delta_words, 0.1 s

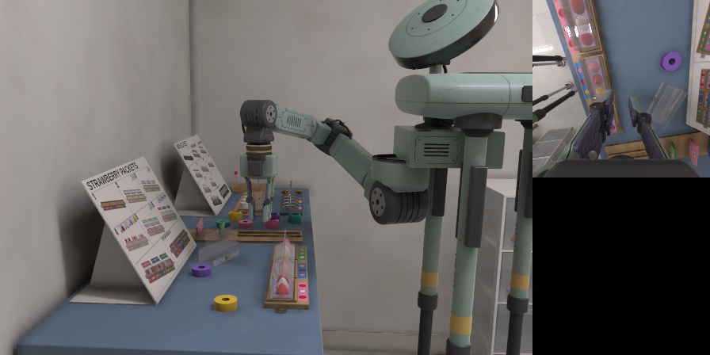R -15 297 1239, 1 100 -1, -97 1 24, 24. Base. Camera 447, 0 16 99, 100 -1 0

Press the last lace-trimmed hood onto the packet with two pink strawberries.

R left 43 down 9 away 29 cw 8 tipleft 1 B500500500
